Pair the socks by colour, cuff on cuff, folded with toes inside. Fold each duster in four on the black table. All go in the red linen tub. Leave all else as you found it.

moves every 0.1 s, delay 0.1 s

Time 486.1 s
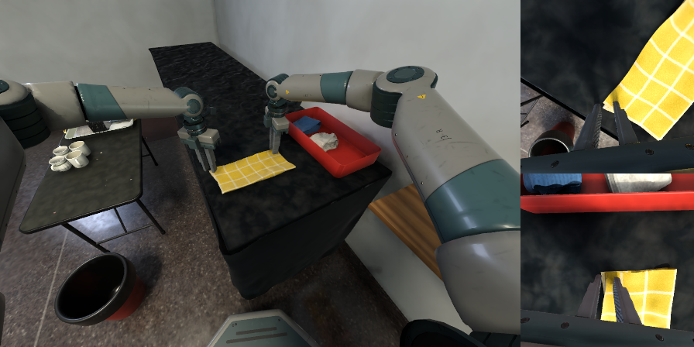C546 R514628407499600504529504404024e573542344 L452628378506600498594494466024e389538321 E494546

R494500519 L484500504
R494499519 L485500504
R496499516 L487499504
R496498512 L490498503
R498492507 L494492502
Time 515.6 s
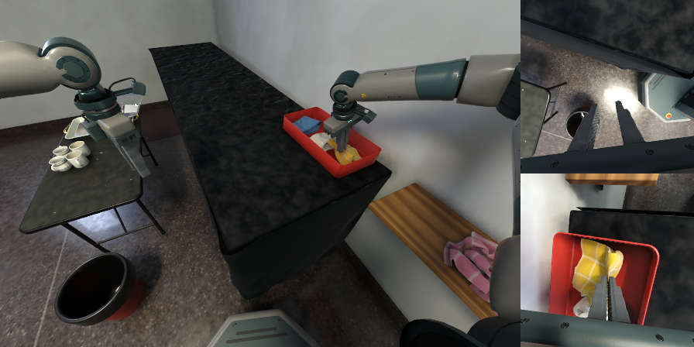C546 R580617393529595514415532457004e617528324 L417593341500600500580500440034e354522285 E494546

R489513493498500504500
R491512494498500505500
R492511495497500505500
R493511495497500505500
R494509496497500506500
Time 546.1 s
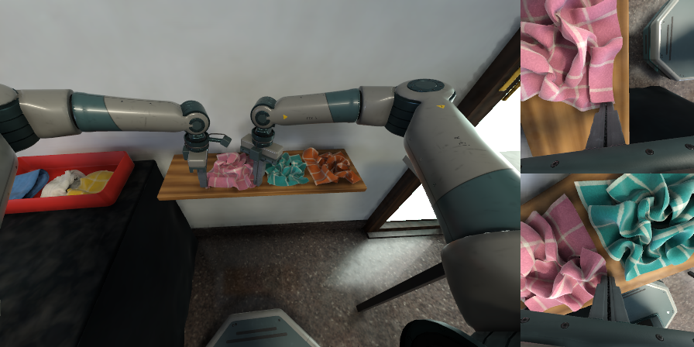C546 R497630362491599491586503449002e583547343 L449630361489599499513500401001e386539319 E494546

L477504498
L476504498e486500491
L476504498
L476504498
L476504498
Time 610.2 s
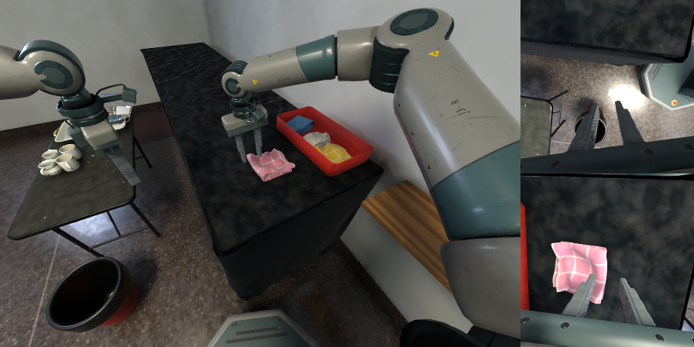C546 R492610376510599504410510459048e562521341 L415593335500600500568500427033e351518278 E494546

R508515504
R512521506501498499500
R513523507501498499500
R512522506501498498500
R510521505501498498500
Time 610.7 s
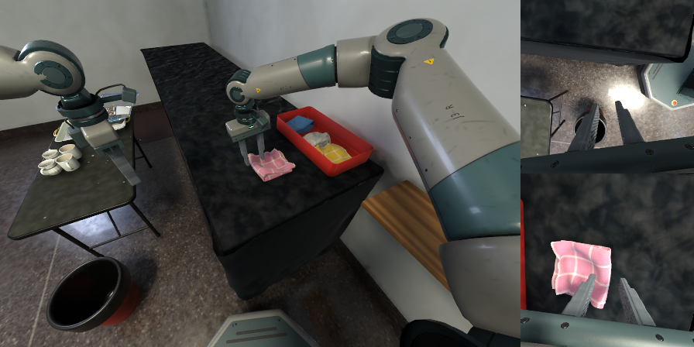C546 R495616378510599505411511457048e563524341 L415593335500600500568500427033e351518278 E494546

R508519504501498498500
R506518503
R504516501501499499500
R503516500
R501515499
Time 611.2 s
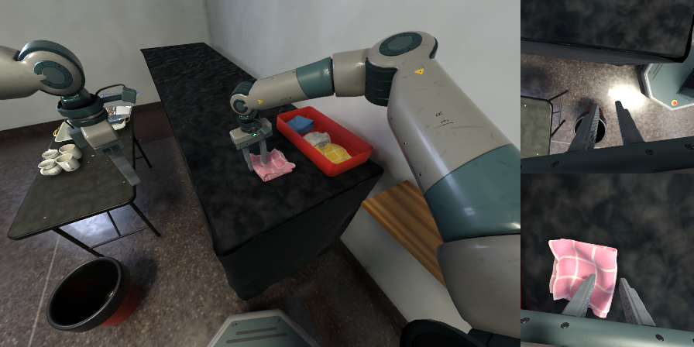C546 R498624379512599506412514455048e563528343 L415593335500600500568500427033e351518278 E494546

R501514499
R500511499
R501508500500500500493
hold
R502502500501500500493
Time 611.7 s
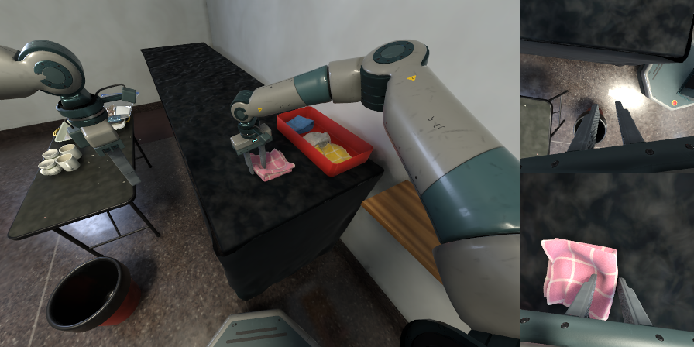C546 R498629379513599506412514455041e563532343 L415593335500600500568500427033e351518278 E494546

R503501500
R504501500501500499490
R505501501500500499490
R506501502500500499495
R507501502501500499500
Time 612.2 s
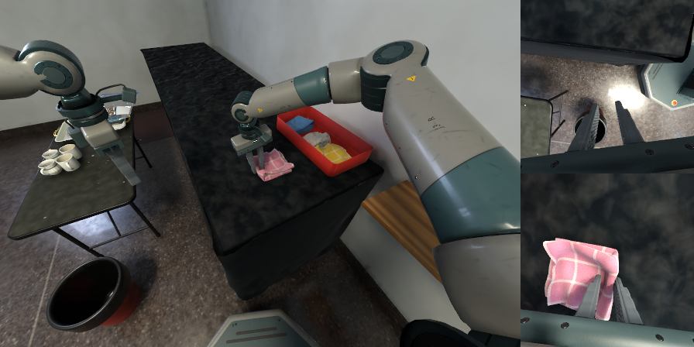C546 R498629380513599507412515455024e563532343 L415593335500600500568500427033e351518278 E494546

R507500502501500499492
R507501502501500498490
R507501502501500498493
R506501502
R506501501
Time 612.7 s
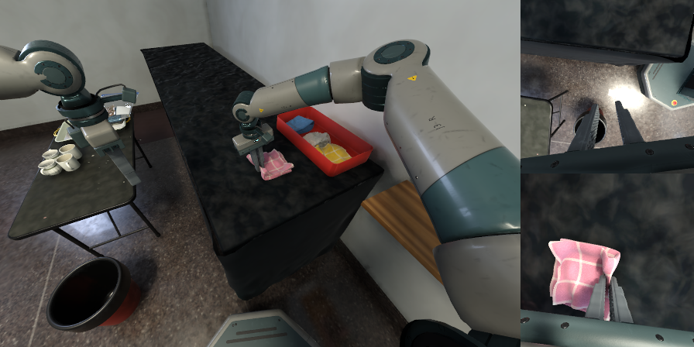C546 R500629381515599508412517455008e563532343 L415593335500600500568500427033e351518278 E494546

R506501501
R505501501500500499500
hold
hold
hold
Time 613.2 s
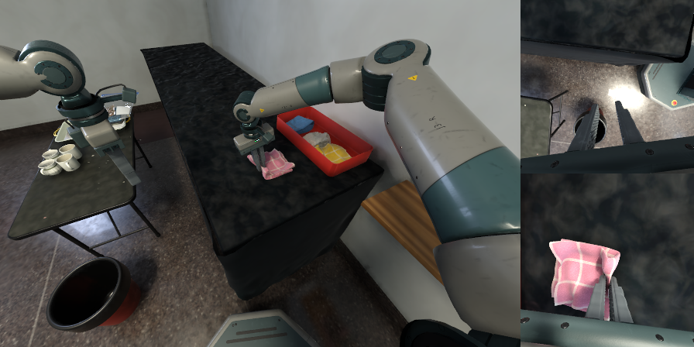C546 R501629381516598508412518455008e563531343 L415593335500600500568500427033e351518278 E494546

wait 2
R504491500500500499500
R506482501501500499500
R507473502501500498500
R508468503501500498500
R508466503501500498500
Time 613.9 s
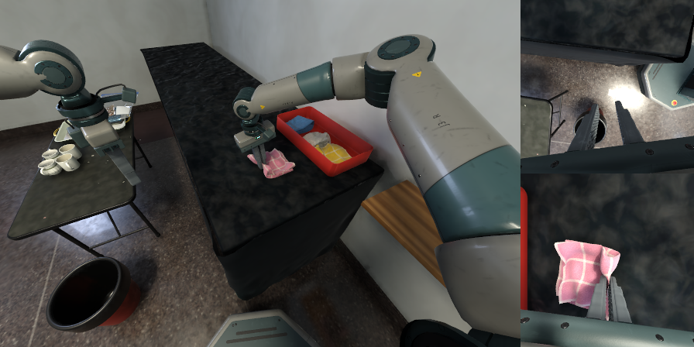C546 R502627382517598509413519455006e564529343 L415593335500600500568500427033e351518278 E494546

R509466504501500498500e500480495
R510467504501500497500
R510468503501500497500
R511468503502500497500
R511468504
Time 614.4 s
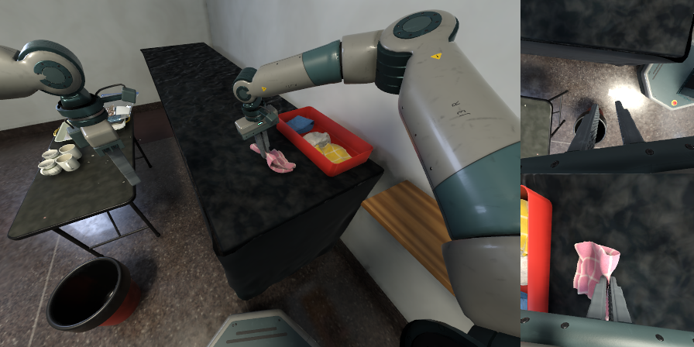C546 R505614383520598510413522456006e565521341 L415593335500600500568500427033e351518278 E494546

R512467504502500497500
R513466504501500497500
R514463503502500496500
R516462503
R517461502502499496500
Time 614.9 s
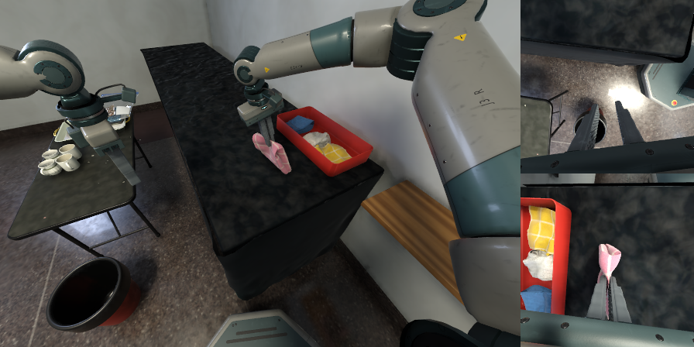C546 R509602385523597512414526456006e567514338 L415593335500600500568500427033e351518278 E494546

R519461502502499496500
R519462501502499496500
R521464501502500496500
R522468501502500496500
R524473502
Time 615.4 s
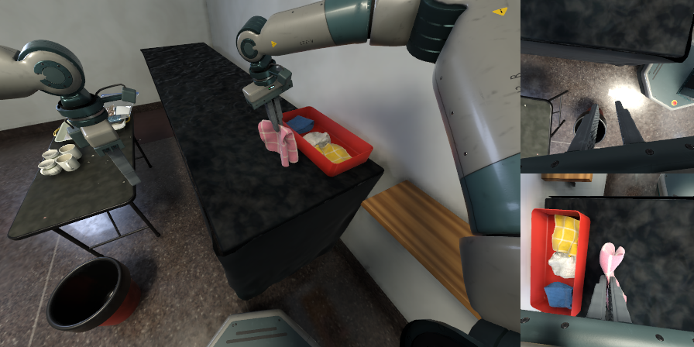C546 R516587386528595515416531456006e570506334 L415593335500600500568500427033e351518278 E494546

R525479503502499497500
R527484503502499497500e512491493
R528490504501499497500
R530494505501500498500
R532497506
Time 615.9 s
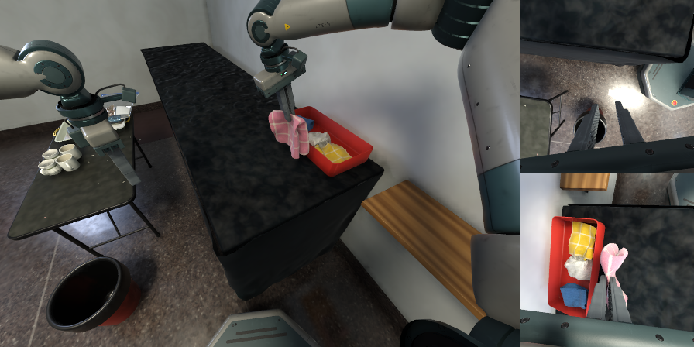C546 R525578387532593517418536456006e576501331 L415593335500600500568500427033e351518278 E494546

R536499507
R540499508
R542499509
R545499511
R548499512
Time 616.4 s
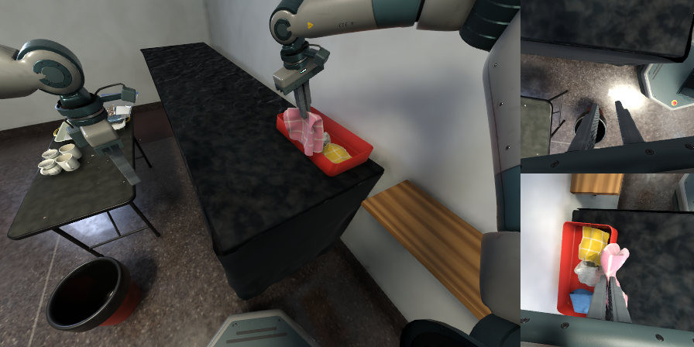C546 R539577391533593518418537456006e586502329 L414592335500600500568500427033e351518278 E494546

R551499513e530506493
R554499514e530506492
R556499515e530507491
R559499515e531510491
R561500516e529510491
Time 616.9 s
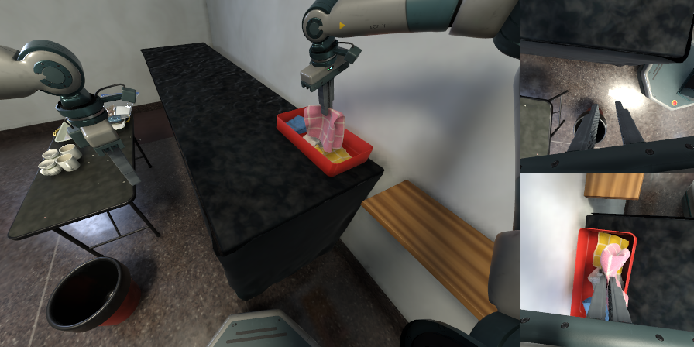C546 R559577396533593518418537456006e598504325 L414593335500600500568500427033e351518278 E494546

R563499517
R565499518
R563499518
R548499513
hold
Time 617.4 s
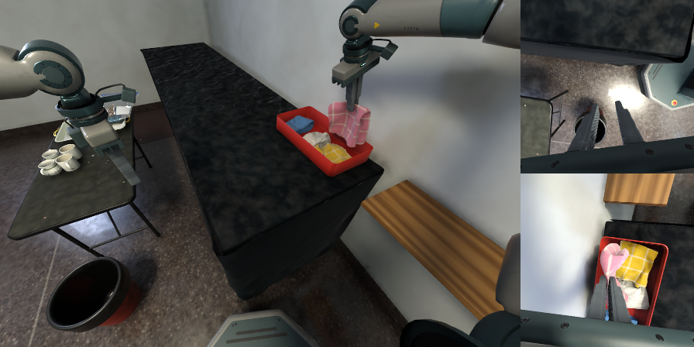C546 R580577402532593517418537456006e610508321 L414593335500600500568500427033e351518278 E494546

R511499502
hold
hold
hold
hold
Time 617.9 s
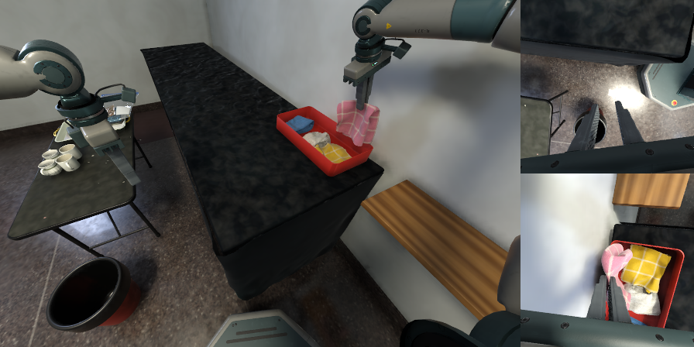C546 R589577405533593518418537456006e612509320 L414593335500600500568500427033e351518278 E494546

R503506501
R506514503
R507521504
R507523504
R506523503
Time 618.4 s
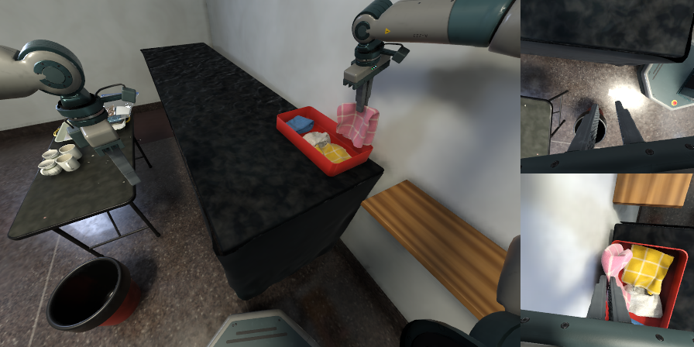C546 R591581406533593518418537456006e613511321 L414593335500600500568500427033e351518278 E494546

R504521502
R503520502
R501520501
R500519500
R498518498
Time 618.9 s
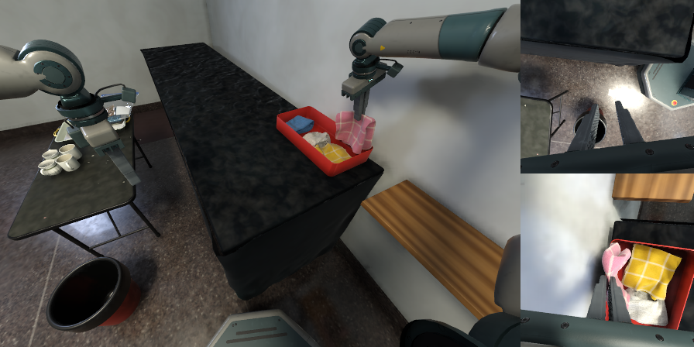C546 R592590407533593517418537456006e614516323 L414593335500600500568500427033e351518278 E494546

R496517497
R494516495
R492514495500500501500e496504504
R491513494
R489512493499500502500
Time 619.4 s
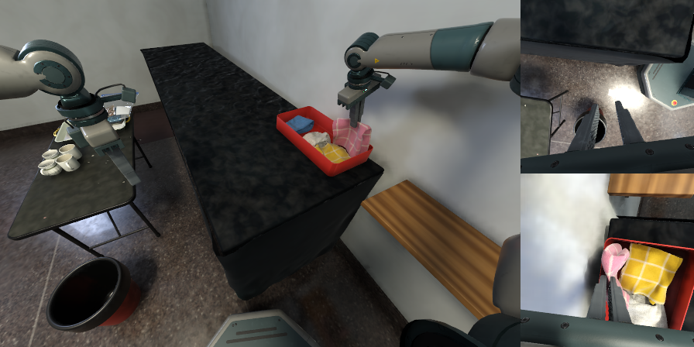C546 R591597406533593518418537456006e614518323 L414593335500600500568500427033e351518278 E494546

R488512492
R487512491499500502500
R486512491499500502500
R485512491
R484512491499500502500
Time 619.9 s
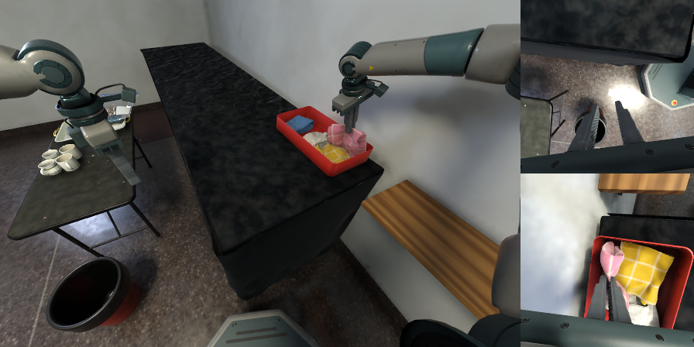C546 R586602404531594517417535456006e613519324 L414592335500600500568500427033e351518278 E494546

R484511491
R484511490499500502500
R484512490499500502500
R484513490498500503500
R484514490498500503500
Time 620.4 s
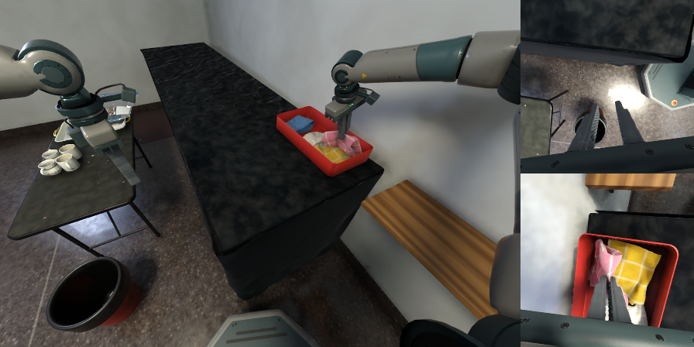C546 R580606401529594515417533456006e612521326 L414592335500600500568500427033e351518278 E494546

R484514490498500504500
R484514490
R484514490499500504500
R485515491498500504500
R486515491498500504500
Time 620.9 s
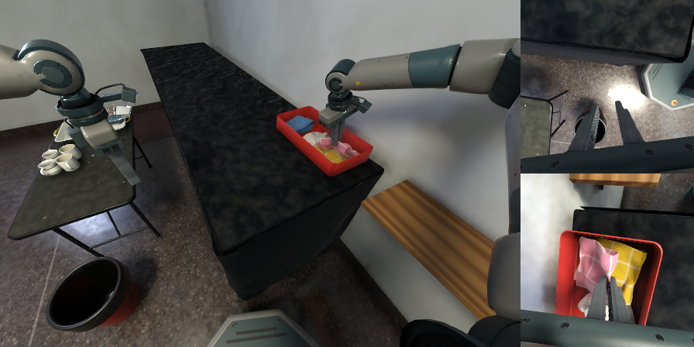C546 R574612397525596513415528455006e611523327 L414592335500600500568500427033e351518278 E494546

R487515492498500504500
R489515493498500504500
R490516493498500504500e497508504
R492516494498500504500
R494511496
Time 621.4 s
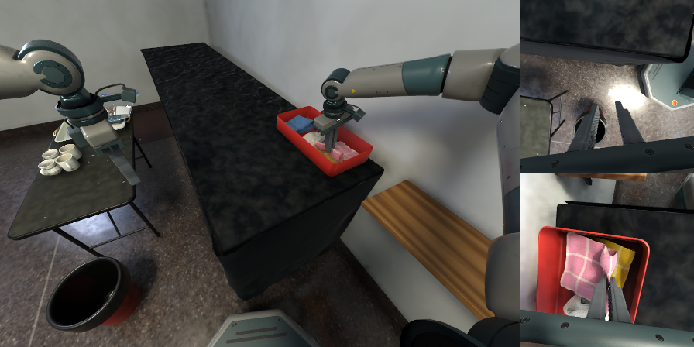C546 R569618395520597511414523454006e611527328 L414592335500600500568500427033e351518278 E494546

hold
hold
hold
hold
hold
